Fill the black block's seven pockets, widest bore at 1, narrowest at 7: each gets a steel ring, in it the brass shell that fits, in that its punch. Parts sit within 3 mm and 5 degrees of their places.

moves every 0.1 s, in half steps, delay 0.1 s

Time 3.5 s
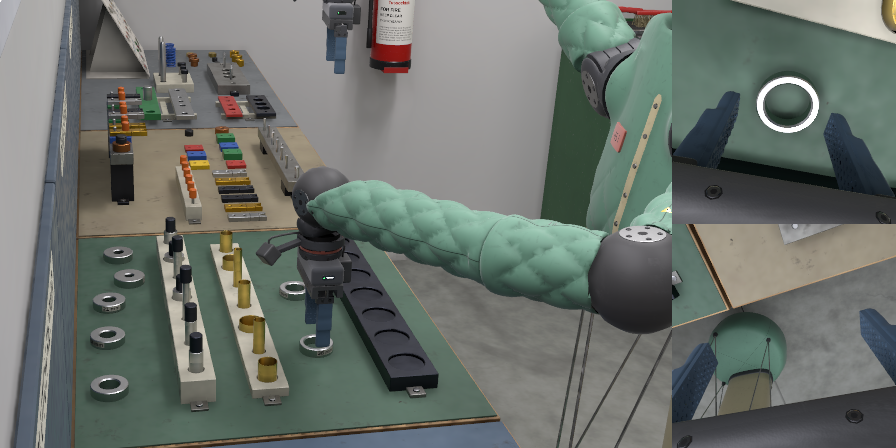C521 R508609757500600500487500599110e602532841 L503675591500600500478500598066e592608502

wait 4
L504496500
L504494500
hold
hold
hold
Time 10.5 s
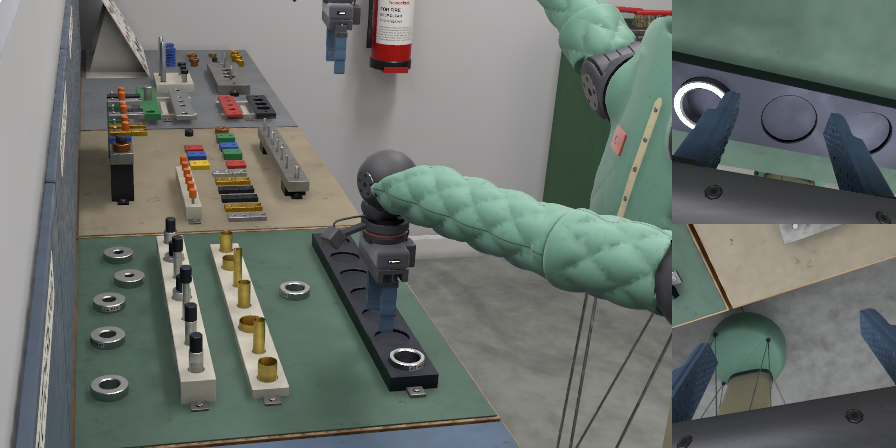C521 R508609757500600500487500599110e602533840 L523667594500600500479500598066e602604496

L443496596e394500565
L445500594e398506569
L443502592e402508573
L441504594500498502500e405506577
L443508592e411508579
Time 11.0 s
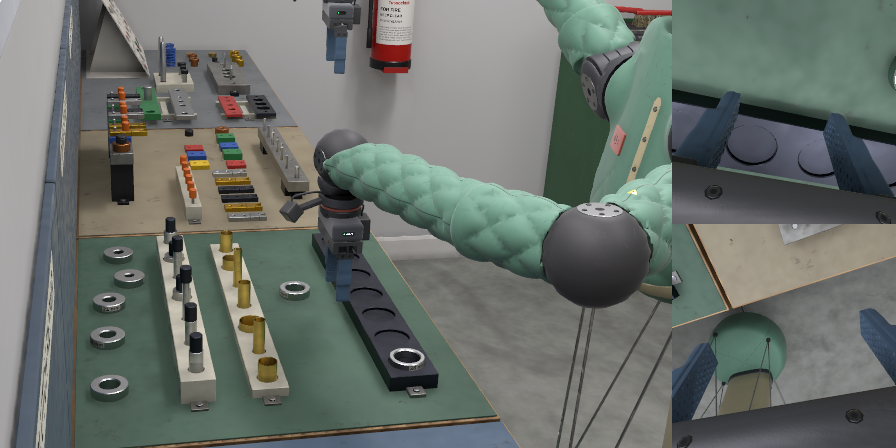C521 R508609757500600500487500599110e603533840 L507667619500600500479500598066e576604514

L445512588e417510581
L447520584
L454530577
L468534553
L483530525
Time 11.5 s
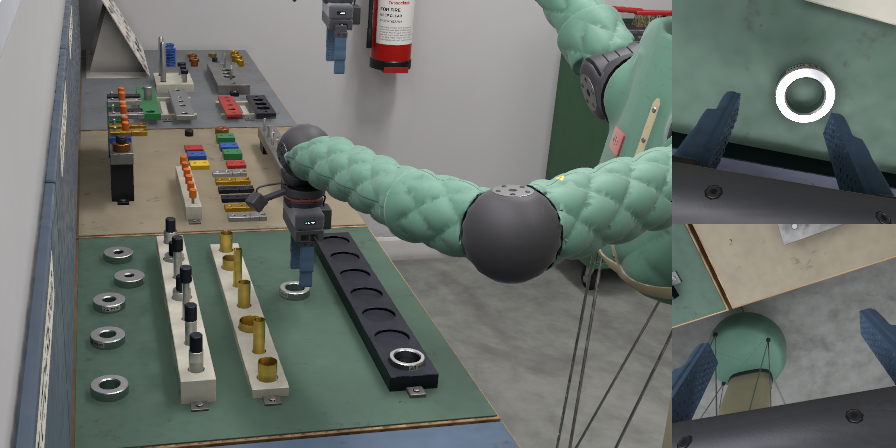C521 R508609758500600500487500599110e603533840 L494674640500600499479501598066e559607532

L494516506
hold
hold
hold
L504506502
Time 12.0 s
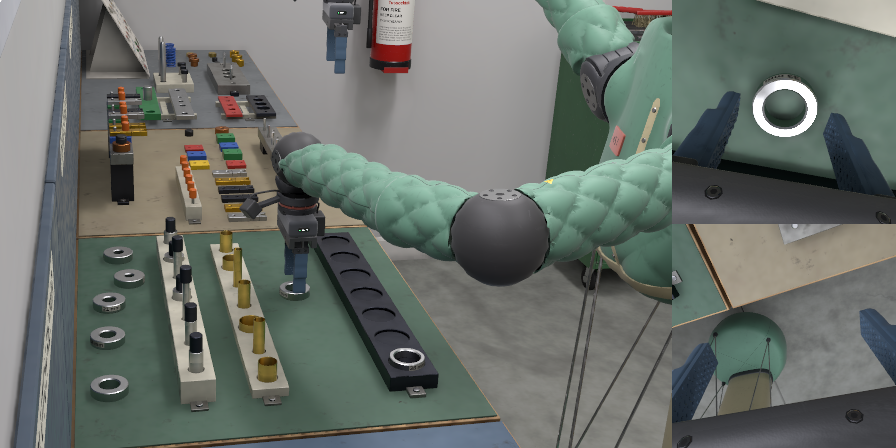C521 R508609758500600500487500599110e603533840 L493676641500600500479500598066e558609533

L504516502
L504518500
L502512498
hold
hold
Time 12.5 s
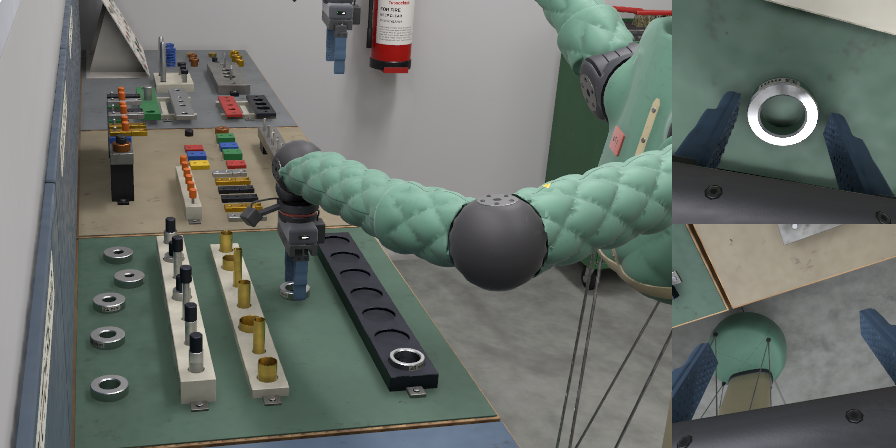C521 R508609758500600500487500599110e603533840 L493680641500600500479500598066e558611533

hold
L502496498500500500478
hold
L502498498
hold
hold
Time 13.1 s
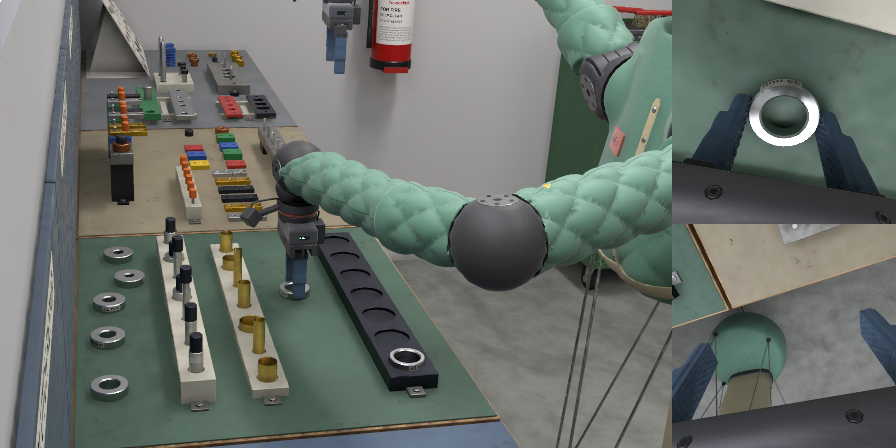C521 R508609758500600500487500599110e603533840 L493680641500600499479500598052e558611533

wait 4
L504496496
L506492492
L512484486
L525472473
L542462449
L554460432
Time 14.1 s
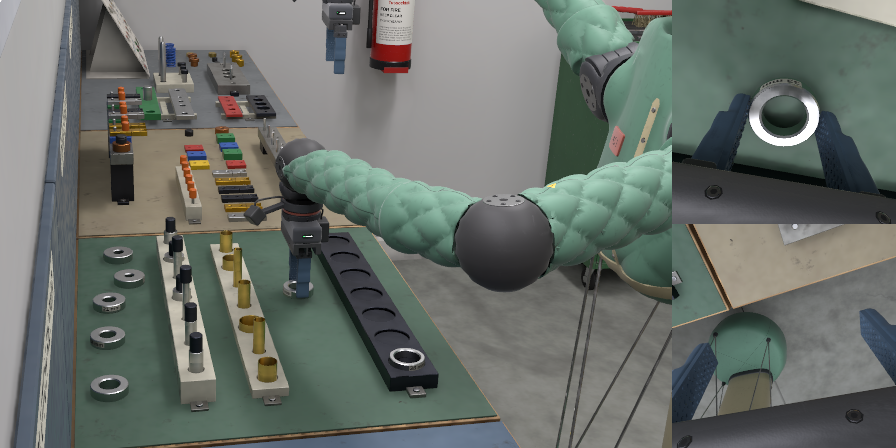C521 R508609757500600500487500599110e603533840 L497677637500600500479500598052e563608527

L563464422e562484432
L567472420e564486436
L567480420e568492438
L567486418e576496434
L567486416
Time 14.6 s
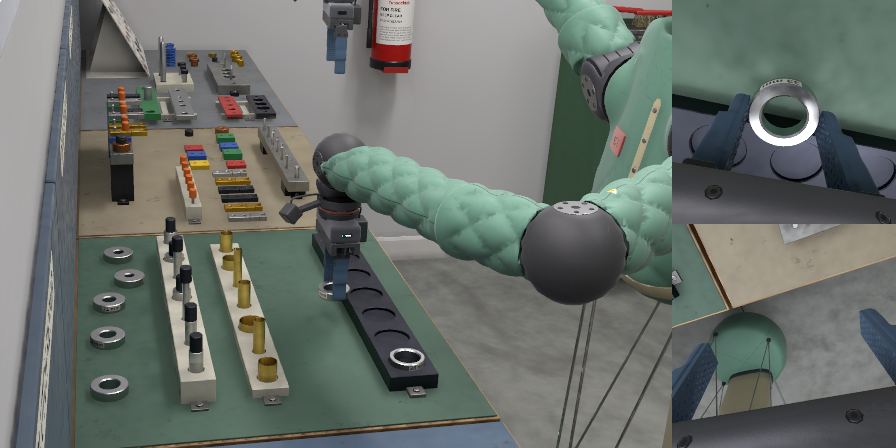C521 R508609757500600500487500599110e603533840 L513670617499600500479500598052e582605509

L567492414
L567494416
L560502426
L548512444
L529520467
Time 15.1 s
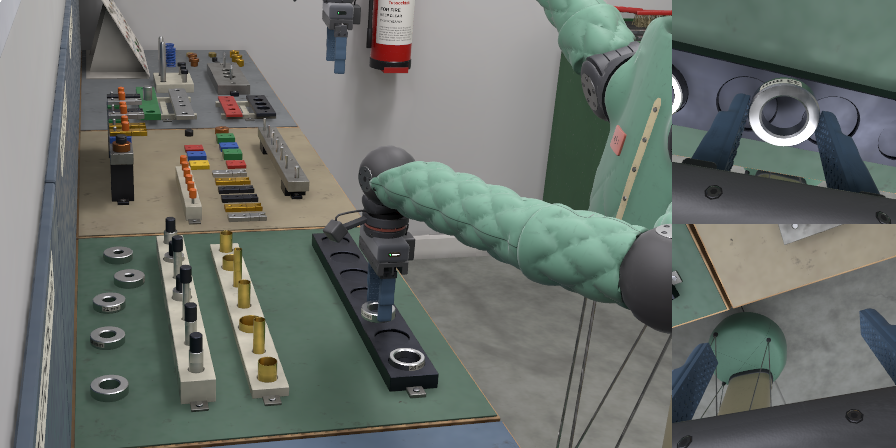C521 R509609757500600500487500599110e603533840 L529669597499600500479500598052e604606495

L515516482
L506508494
L504502498
L504500498
hold
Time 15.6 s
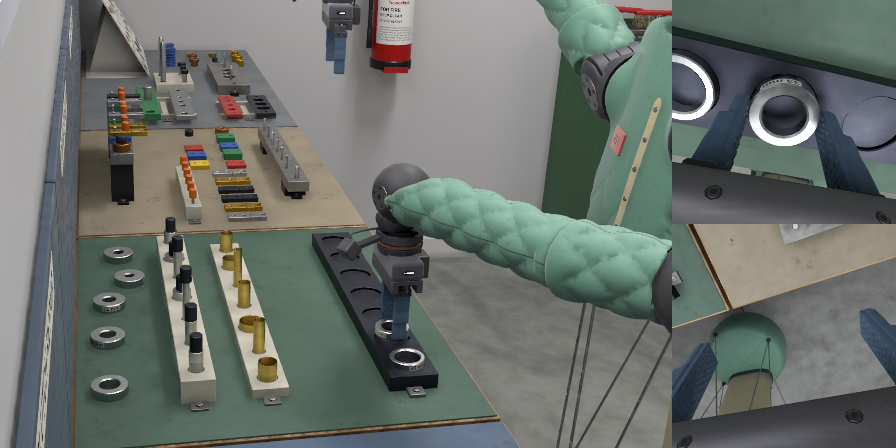C521 R508609757500600500487500599110e603533840 L531673593500600500478500598052e608607493

hold
hold
hold
L500500502
L500504502
L502506500
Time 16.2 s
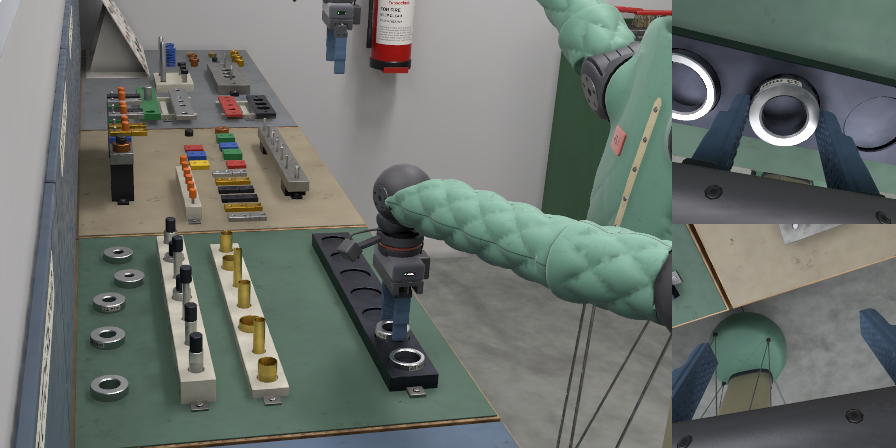C521 R508609757500600500487500599110e603533840 L531674593500600500479500598052e607607493

L502506500
L502504500
L502502500
hold
hold
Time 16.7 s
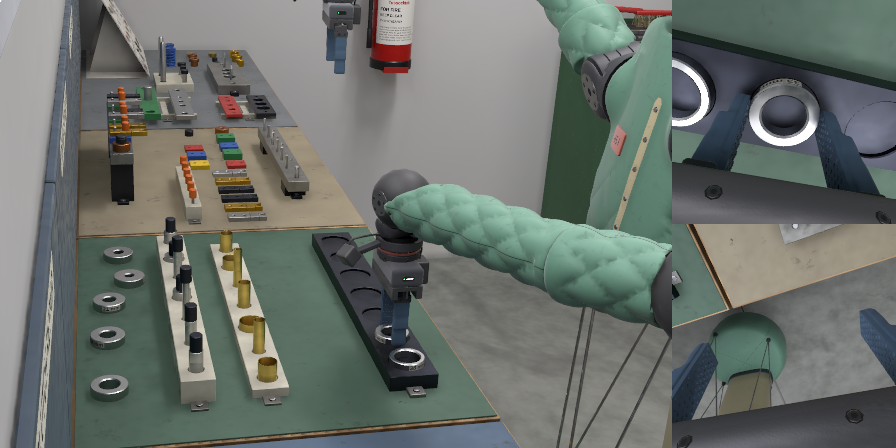C521 R508609757500600500487500599110e603533840 L531675593500600500479500598052e607608493

L502498500502500500514
hold
hold
hold
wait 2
L500482498e492488504
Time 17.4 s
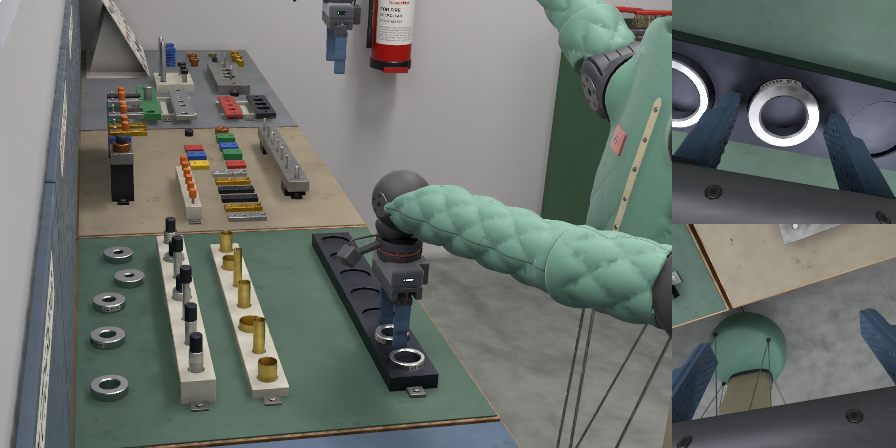C521 R508609757500600500487500599110e603533840 L531675594500600501479500598066e607608493

L492466494
L466454485
L439452476
L415458467
L405466463
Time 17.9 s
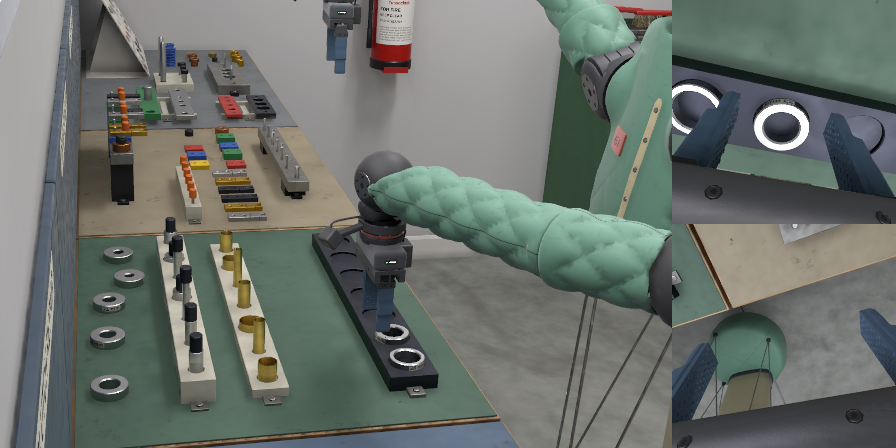C521 R508609757500600500487500599110e603533840 L522667590500600501479499598066e606604494

L397470461498500502500e453490525
Re486496492 L397470461498500504500e451486528
L399470461e449488530
L399470459500500504500e451494530
L399468461
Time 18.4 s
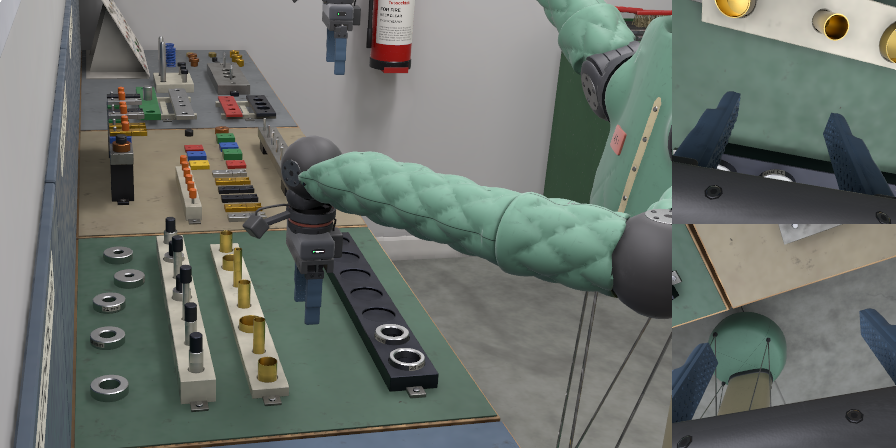C521 R508609757500600500487500599110e603533840 L496659580499600500478500598066e596601499

L401472461498500504500
L397470461
L395470461498500504500
L397478461500500504500e434494552
L397488459e436498554
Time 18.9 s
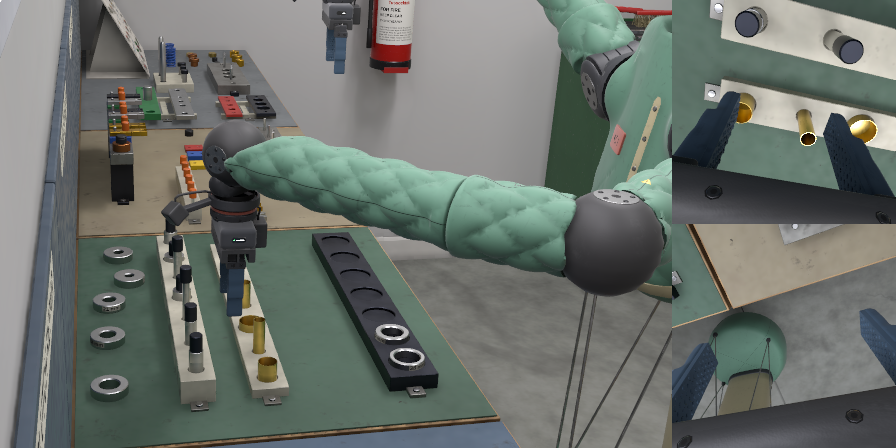C521 R508609757500600500487500599110e603533840 L466652569497600500479499598066e580598510

L401510461498500504500e434510558
L405532463498500504500e436520560
L413558465e434530564
L419572467
L429578472
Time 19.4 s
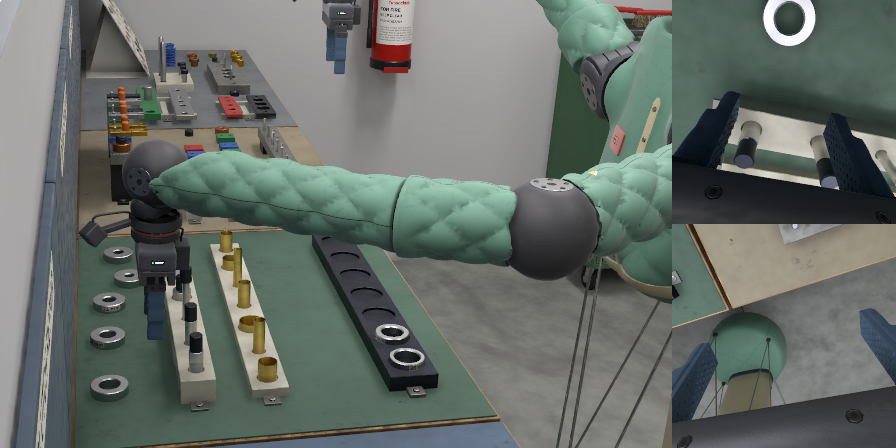C521 R508609757500600500487500599110e603533841 L444660560496600500479500598066e569601520

L437576474
L457560483
L478542491
L494522496
hold
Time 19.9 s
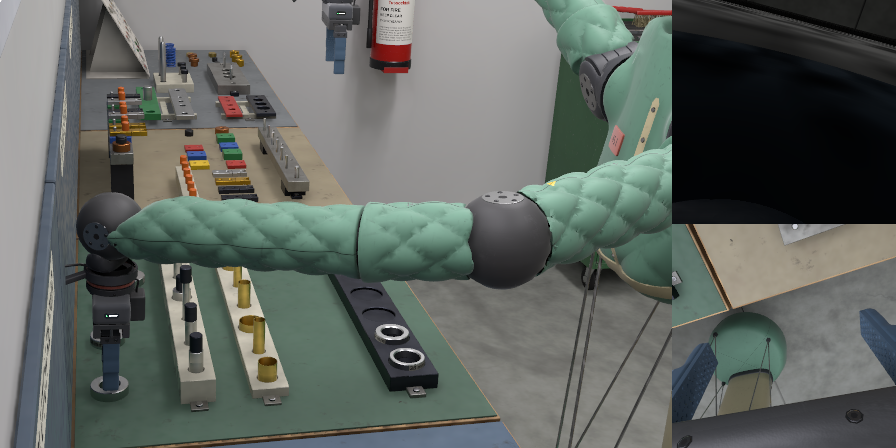C521 R508609757500600500487500599110e603533841 L432676556496600499479500598066e559609532

L502498498500500502500
hold
L502500498
L502508500
L502516500
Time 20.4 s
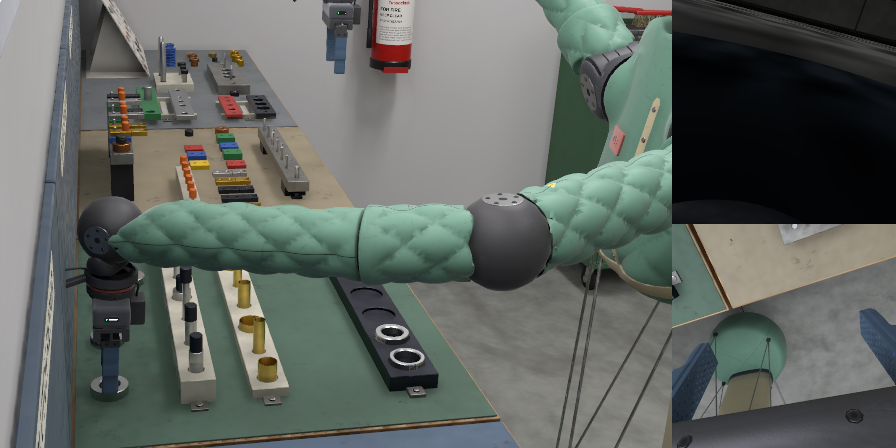C521 R508609758500600500487500599110e603533841 L431677556495600499479500598066e559610532

L502516500
L502512500
hold
hold
L504498498
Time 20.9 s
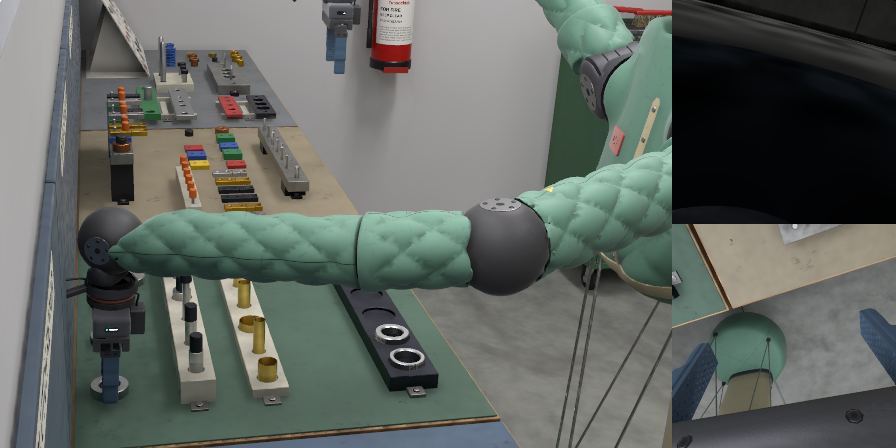C521 R508609758500600500487500599110e603533841 L431680556495600499479500598066e559611532

hold
hold
hold
L502498498500500500477
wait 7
L502496500
L504494500
L506486502
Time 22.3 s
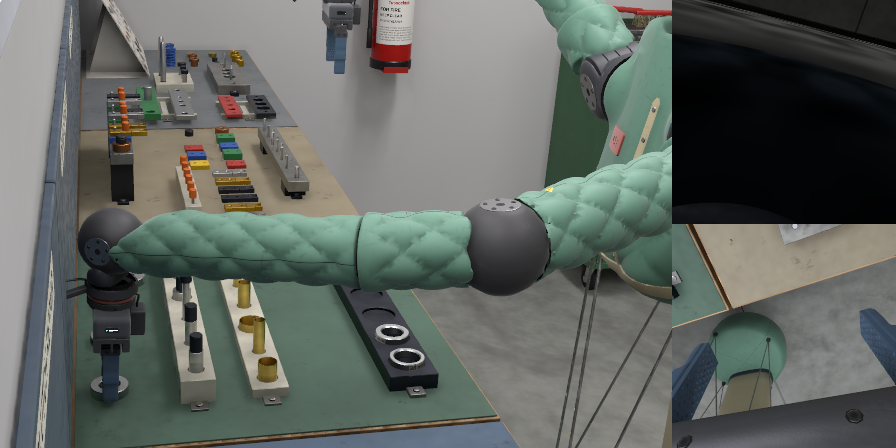C521 R508609757500600500487500599110e603533841 L431680556495600499479500598051e559611532

L510474502
L522454511
L541432519
L555414528
L563412534
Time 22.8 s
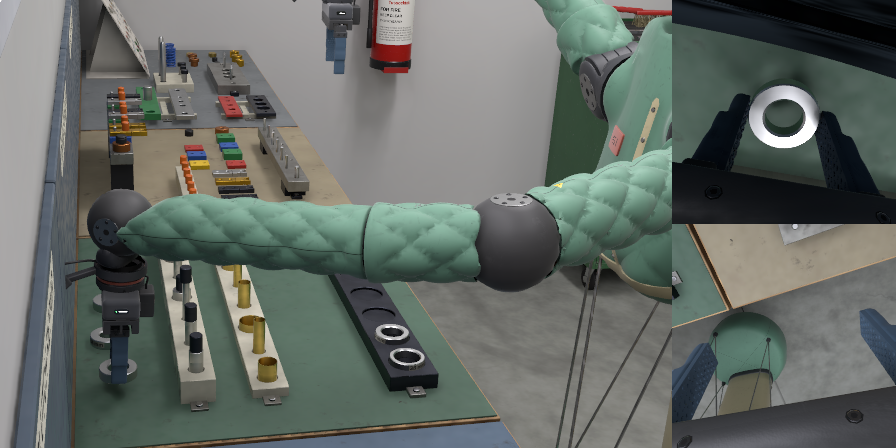C521 R508609757500600500487500599110e603533841 L437670559495600499479500598051e564605525

L565414538
L567422538
L577436542
L588462549e531486471
L596484553e535494469
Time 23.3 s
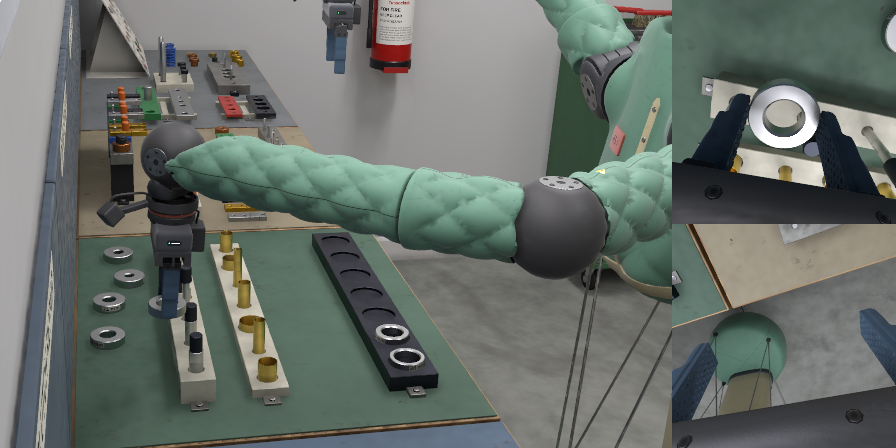C521 R508609757500600500487500599110e603533841 L455652569494600499479500598051e575598515

L598500555e531502473
L598512557e527510477
L596520557e523512481
L596526557
L598528555
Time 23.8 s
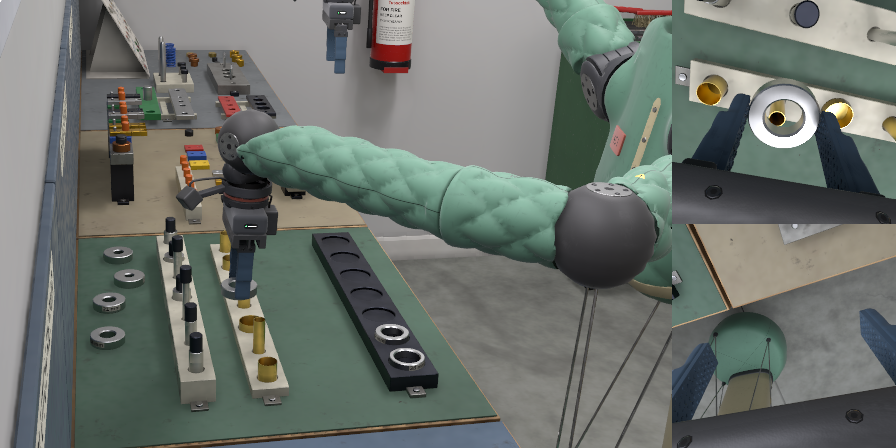C521 R508609757500600500487500599110e603533841 L479654584494600499479500598051e584599507

L598526555
L596526553
L596526555e510512492
L594526555e506510496
Re484496489 L596528557e504512498
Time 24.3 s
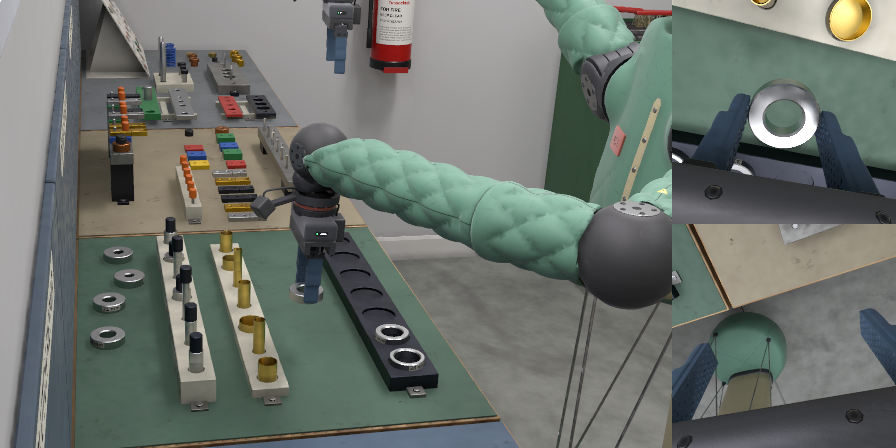C521 R508609757500600500487500599110e603533840 L503661598495600499479500598051e590601503

L596528555e500516500
L586524551
L577534542
L557530532
L533524517
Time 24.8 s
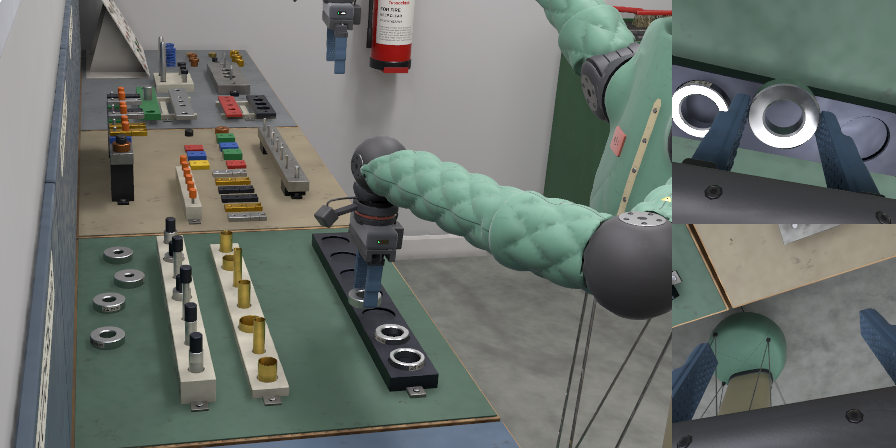C521 R508609757500600500487500599110e603533840 L524669611495600499479500598051e590605503

L516516507
L508508502
hold
hold
L502498498
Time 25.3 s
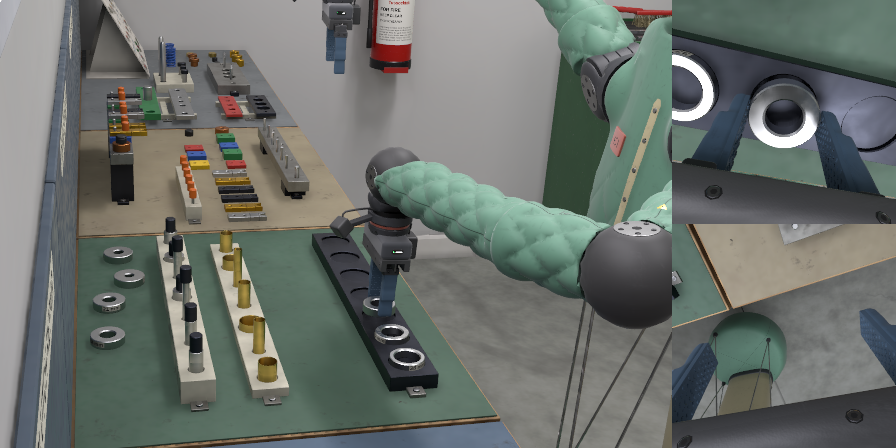C521 R508609757500600500487500599110e603533840 L527673613495600499479500598051e590607503

hold
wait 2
L502500498
L502504498
L502506500
L502506500
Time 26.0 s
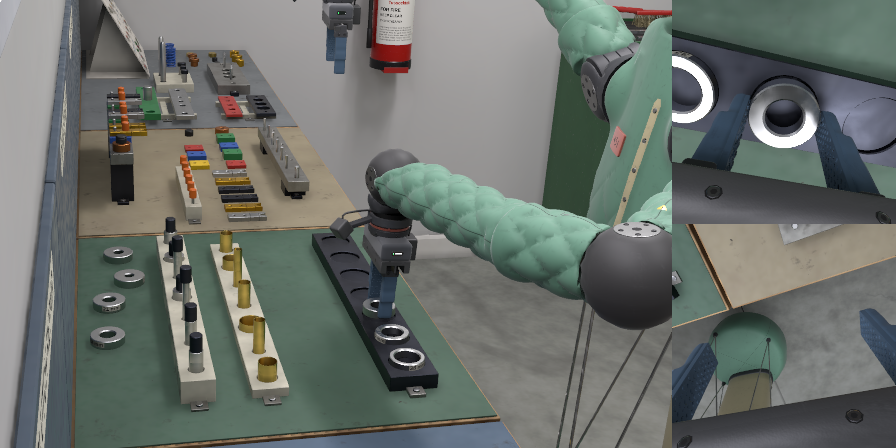C521 R508609757500600500487500599110e603533840 L527674612495600499479500598051e590607503

L502506500
hold
L502500498
hold
hold
hold
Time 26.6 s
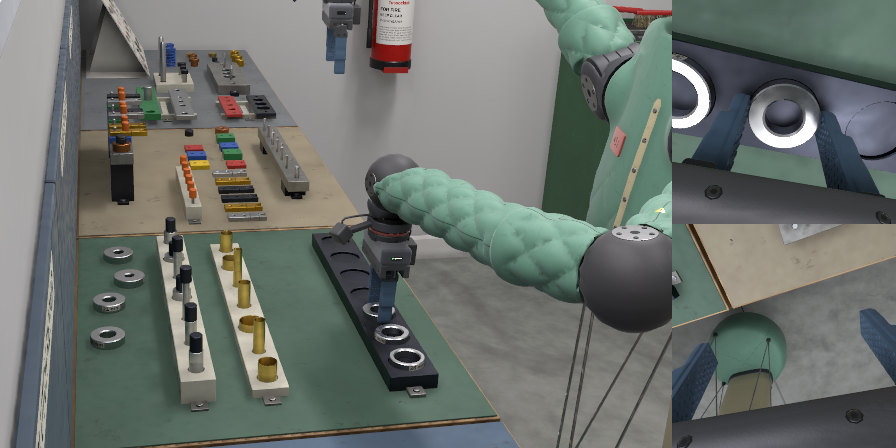C521 R508609757500600500487500599110e603533840 L527676613495600499479500598051e590608503

L502498500500500500515
hold
hold
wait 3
L498482498
L490466496
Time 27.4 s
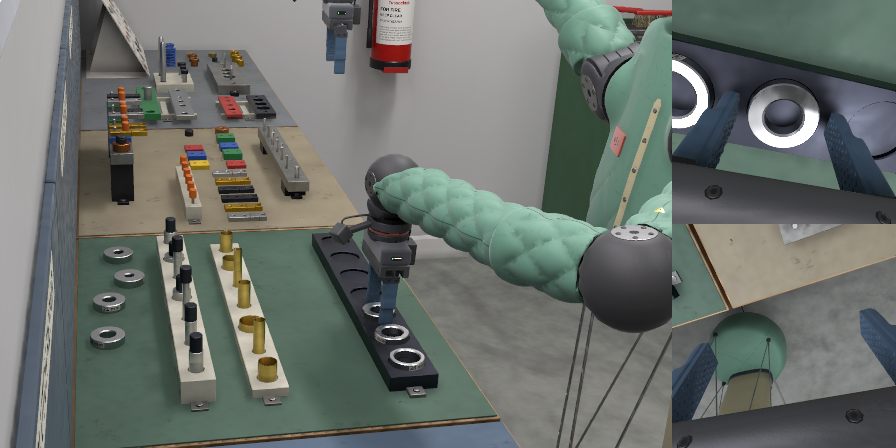C521 R508609757500600500487500599110e603533840 L527675613495600499479500598066e590608503

L462456491e484478509
L432458486
L407468481500498502500
L395482477500496502500
L391490476500494500500
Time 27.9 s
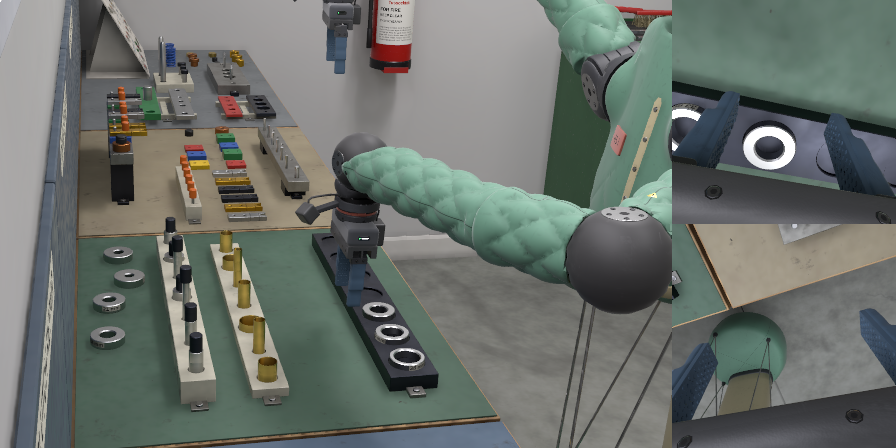C521 R508609758500600500487500599110e603533840 L509667609495600499477500597066e585604507

L389492476500494500500e451500538
Re484492489 L391494476500494502500e451496540
L391496476500492502500
L391500476500492502500
L389498476500492502500
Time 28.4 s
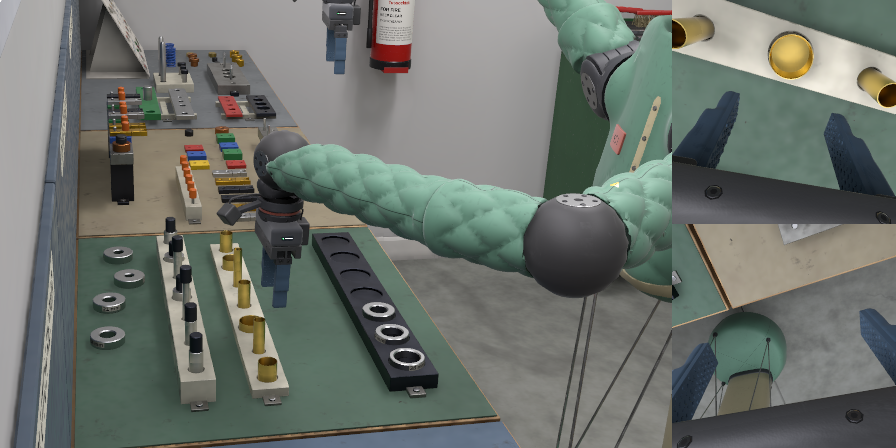C521 R508609758500600500487500599110e603532840 L479666603496600499471500596066e573603516

L389500476500492502500
L391500476500492502500
L389500476500492502500e438506568
L391500476498492502500e438504574
L389504476498494502500e437510582
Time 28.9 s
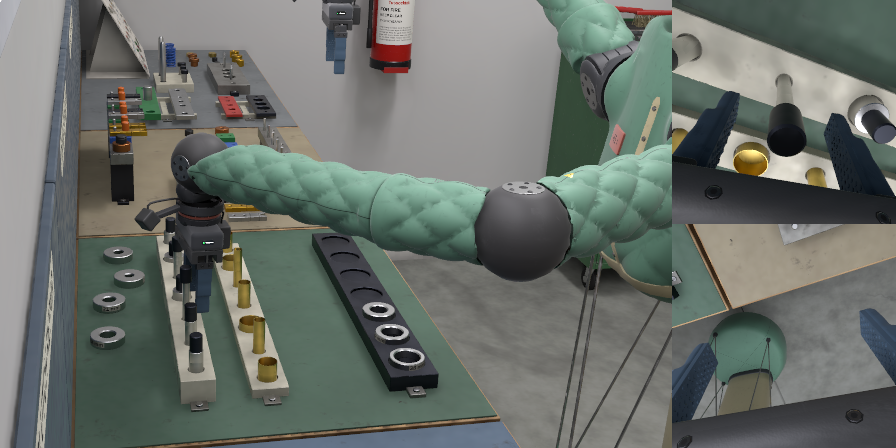C521 R508609757500600500487500599110e603533840 L450666597496600499465500594066e560604530

L391512476500496502500e437518588
L395526477500496502500
L407536479
L436538486
L466532491
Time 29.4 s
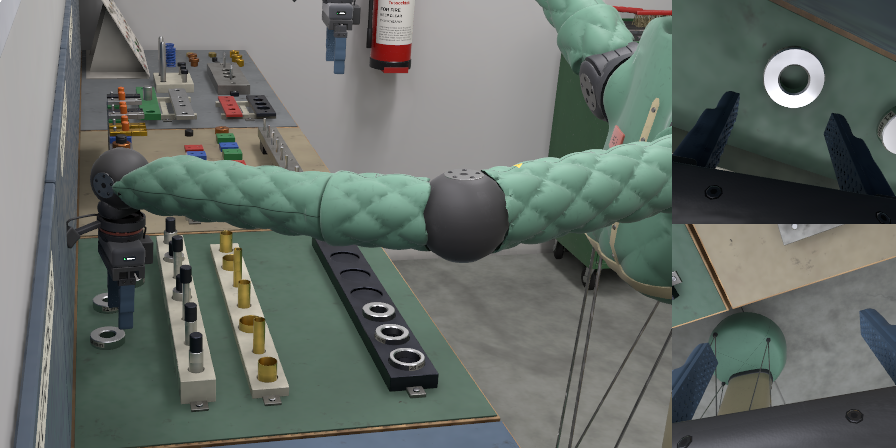C521 R508609758500600500487500599110e603533840 L425674593496600499462500593066e547608549

L490518494
L500506498
hold
L502498500
hold
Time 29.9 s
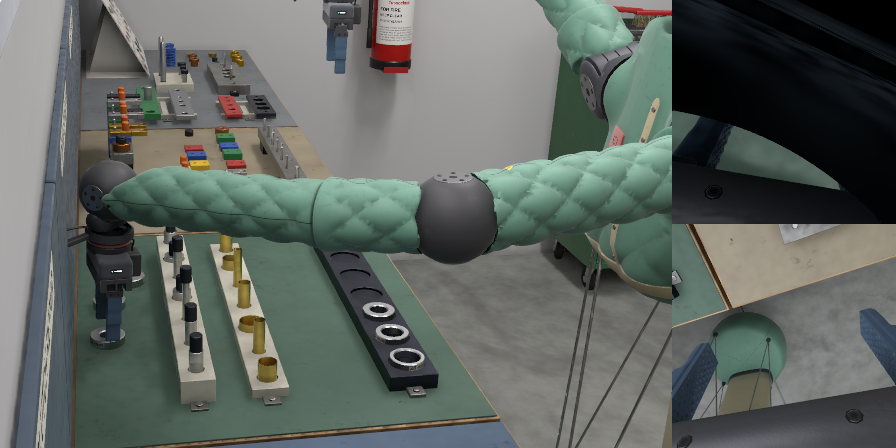C521 R509609757500600500487500599110e603533840 L424676592495600498462500593066e547610551

hold
L502506500
L502514502
L504518502
L504512500
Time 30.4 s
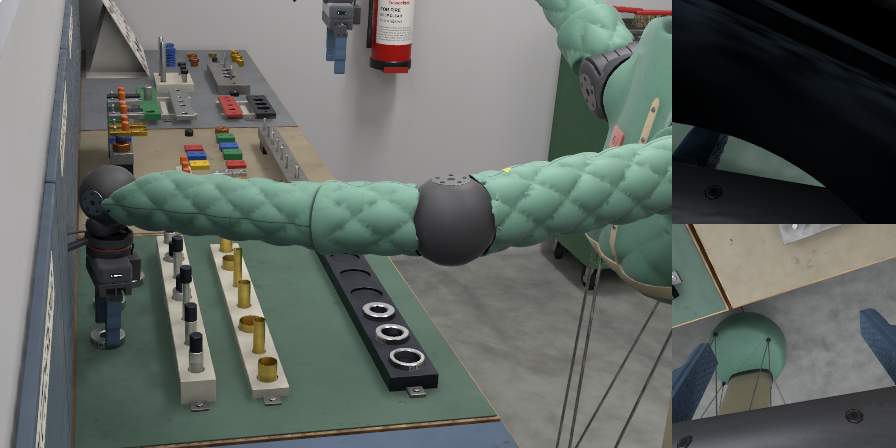C521 R508609758500600500487500599110e603533840 L423679593495600498462500593066e546611552

L502504498
L502500498
hold
hold
L502496498500500500477
hold
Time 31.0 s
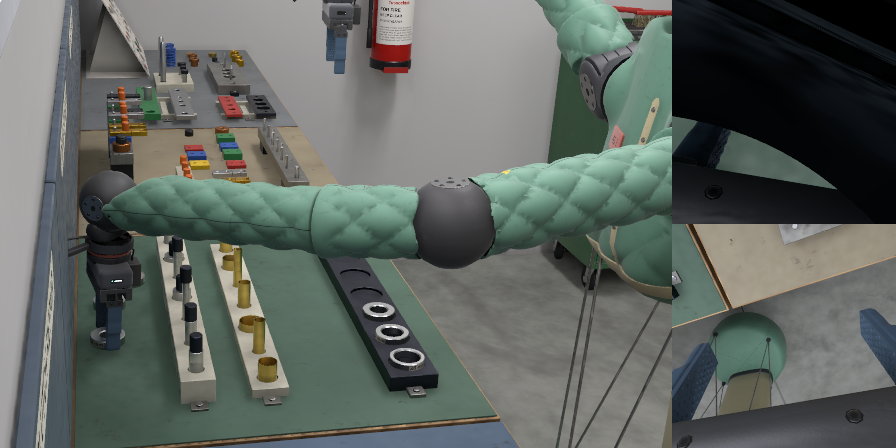C521 R508609758500600500487500599110e603533840 L423680593495600498462500593066e546612552

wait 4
L504496498500500500490
hold
L504490498
L508478500
L514462502
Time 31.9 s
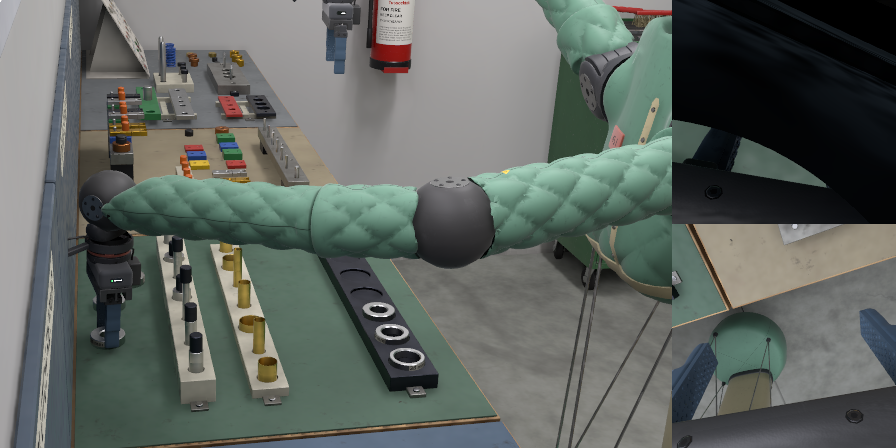C521 R508609757500600500487500599110e603533840 L424680593495600498462500593051e546611551

L528436509
L542412513
L551398518
L557394520502502500500
L557400522
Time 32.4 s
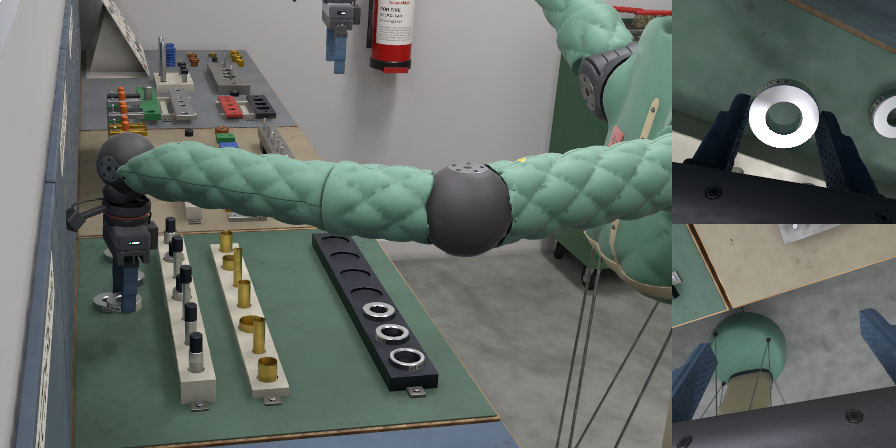C521 R508609757500600500487500599110e603533840 L432661596495600498462500593051e552601542

L561404522
L575430526500504498500
L591458533e523482469
L603488537500506500500e529494463
L607504539500508500500
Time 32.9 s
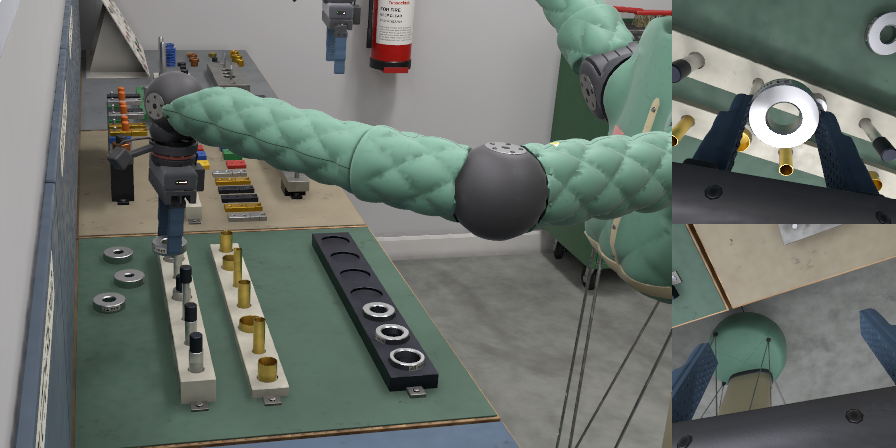C521 R508609758500600500487500599110e603533840 L451644603495600498465500594051e560593531

L609524540502508498500
L605530539502508498500
L603538537500508498500
L601538539500508498500
L603538539500506500500e517518481
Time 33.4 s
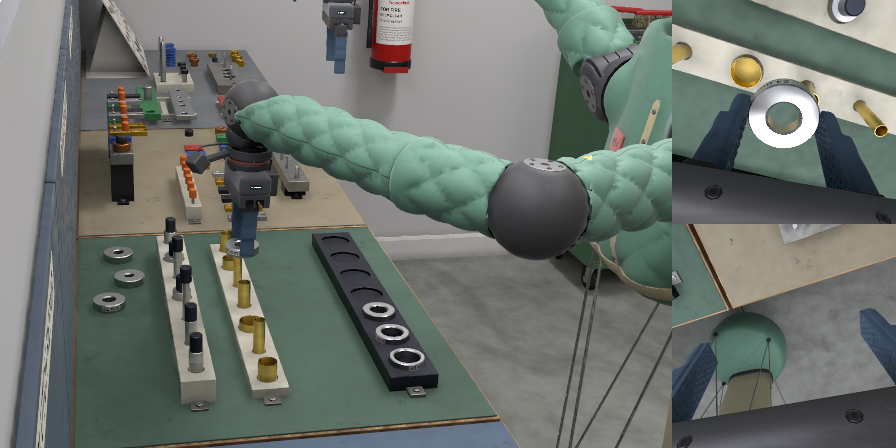C521 R508609757500600500487500599110e603533840 L477651614495600498472500596051e568597522

L605536539502506500500e515516484
L605536537502506498500
L605540539500506498500
L603538537500506500500
L603538539
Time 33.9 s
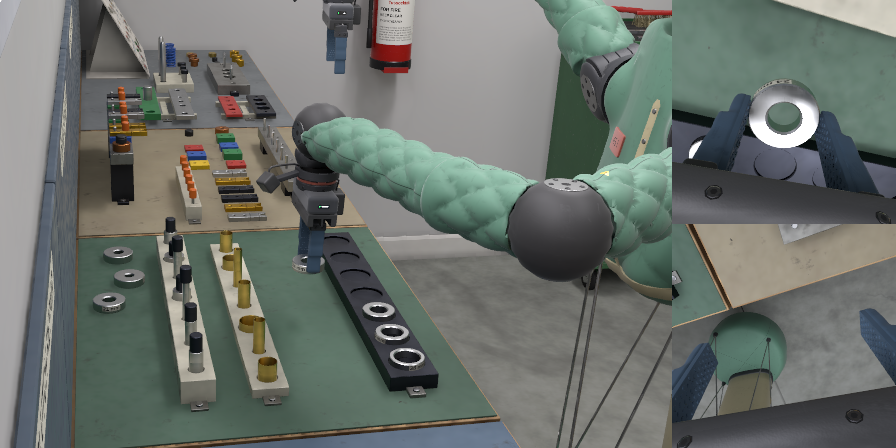C521 R508609758500600500487500599110e603533840 L501660623495600499476500597051e572600517

L593538535e502522496
L577538529500502498500e496518502
L549530518
L528522509
L512514502
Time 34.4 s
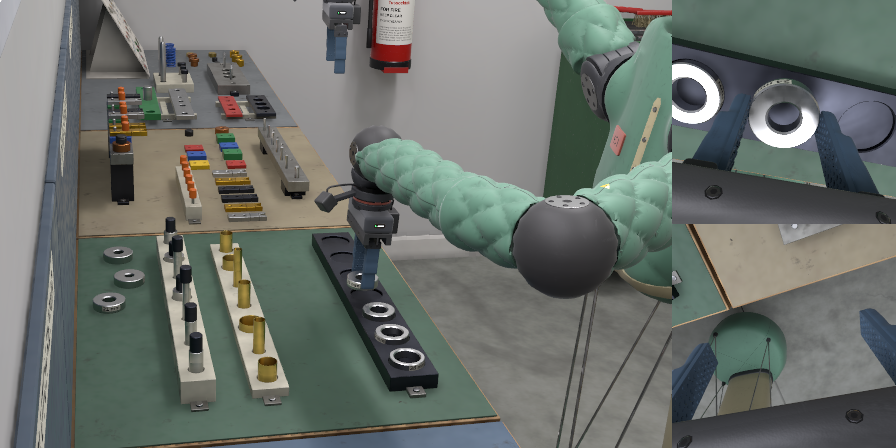C521 R508609758500600500487500599110e603533840 L522671631495600499479500598051e573605516

hold
L502500498
hold
hold
L502500498
L502504498
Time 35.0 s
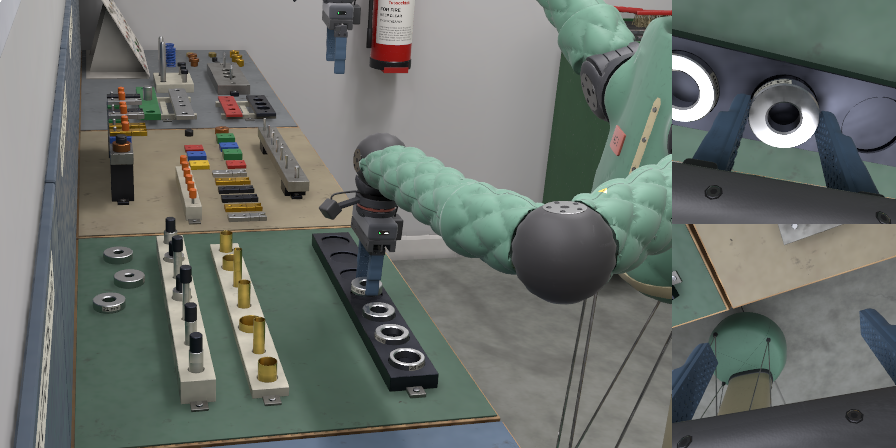C521 R508609758500600500487500599110e603533840 L523673632495600499479500598051e574606516

L504508498
L502506500
L502504500
L502502498
hold
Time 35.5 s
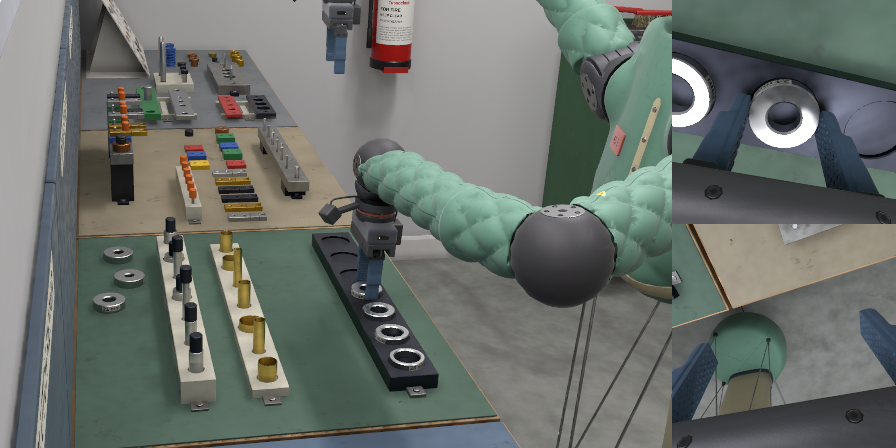C521 R508609758500600500487500599110e603533840 L523675632495600499479500598051e573607516

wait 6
L502498498500500500515
hold
hold
hold
hold
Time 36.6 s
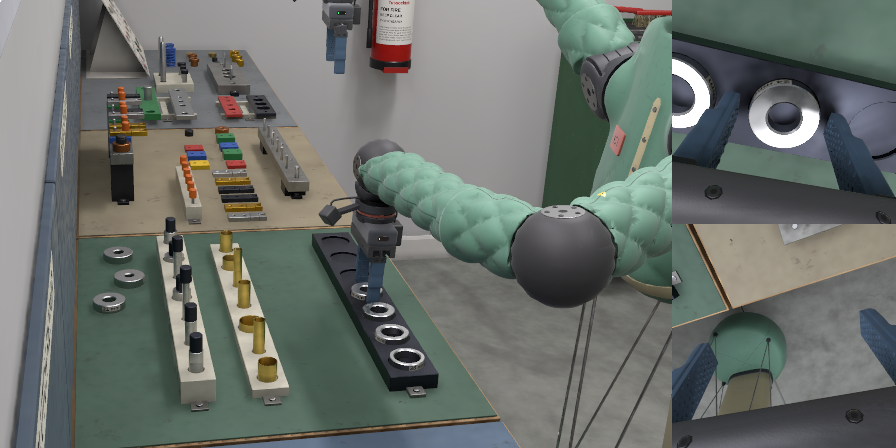C521 R508609758500600500487500599110e603533840 L523676631495600499479500598066e573607516

hold
L498482498
L490464498
L464452495
L436450494
L410454491e471480529
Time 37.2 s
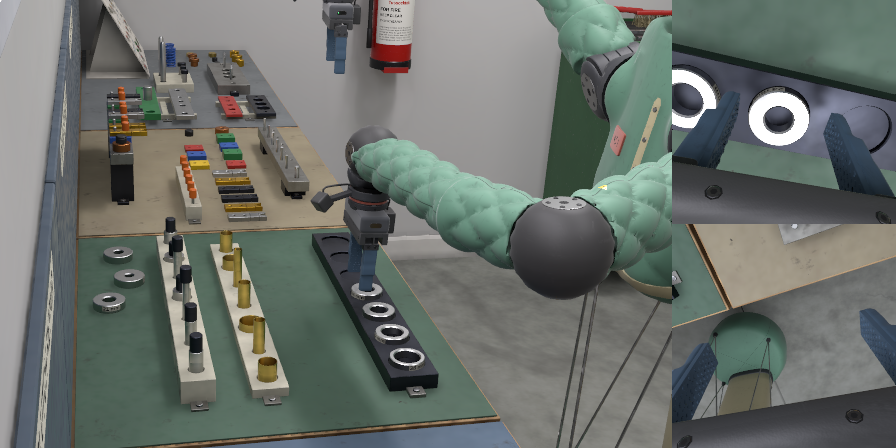C521 R508609758500600500487500599110e603533840 L516667631495600499479500598066e572604518

Re484492489 L398462491e469484533
L392466489502500500500e467488535
L392468489502500498500e463492541
L392464487
L392462489500500500500
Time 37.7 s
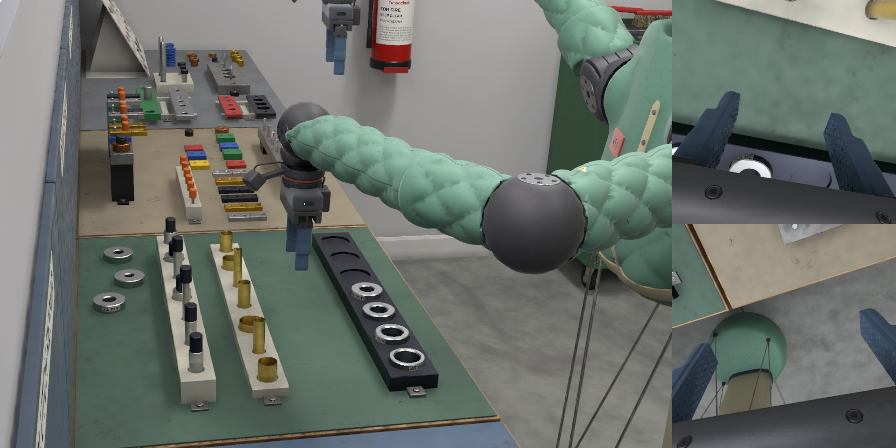C521 R508609757500600500487500599110e603533840 L487659628497600500479500598066e564599526

L394468489500500500500
L392466489500500500500
L392466491500500500500
L392470491500500500500
L390478488500500500500e447492580
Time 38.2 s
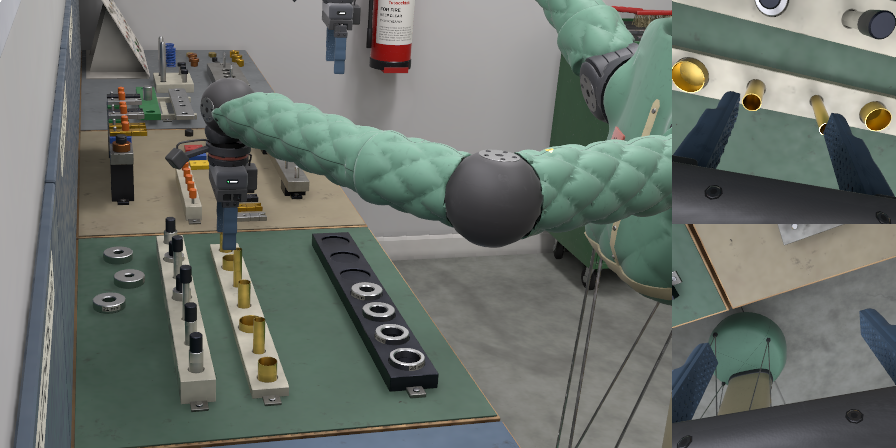C521 R508609758500600500487500599110e603533840 L462651626498600500479500598066e556597536

L392490489500500500500
L394512489500500500500
L402538489
L414566489
L424580492
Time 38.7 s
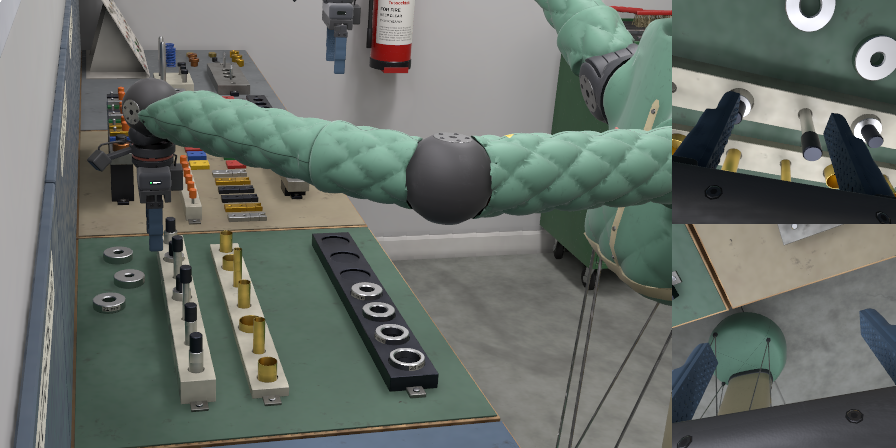C521 R508609758500600500487500599110e603533840 L433657623500600501479500598066e543600559

L430586492
L436584492
L458568495500500500500
L478550497
L494522498
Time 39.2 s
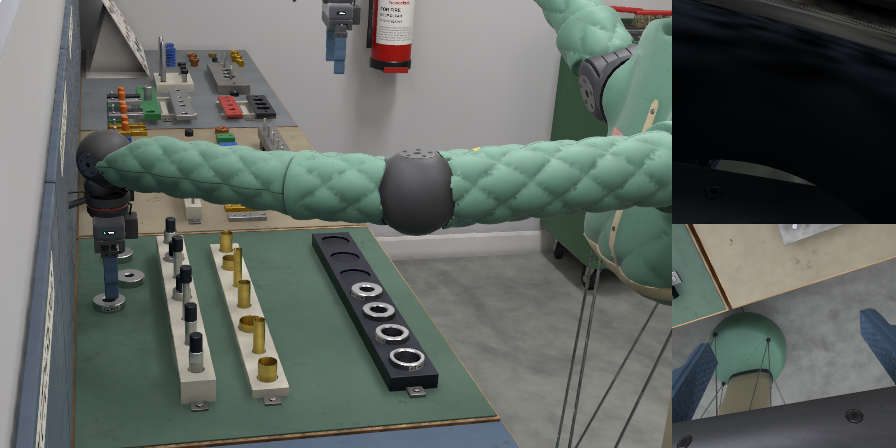C521 R508609758500600500487500599110e604533840 L419675622501600501479500598066e537610574

L500508498
hold
hold
hold
hold
